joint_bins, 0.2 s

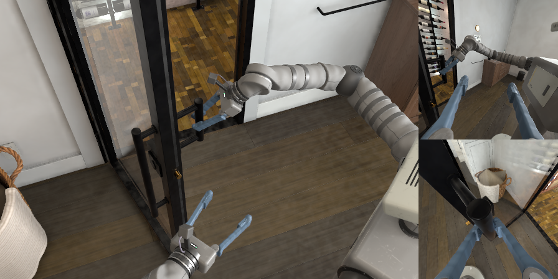R joints 87 31 -70 93 -129 79 -2, 679 -29 1145, 53 47 -71, 67 -75 0, 25. L joints 33 45 13 119 -83 102 -60, 390 214 1265, 5 -99 -15, -100 -5 -2, 97. Camera 121 624 2224, 36 -46 -81, -79 -61 0

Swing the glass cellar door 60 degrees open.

123 148 135 131 149 125 99 0 145 125 95 107 116 129 108 185
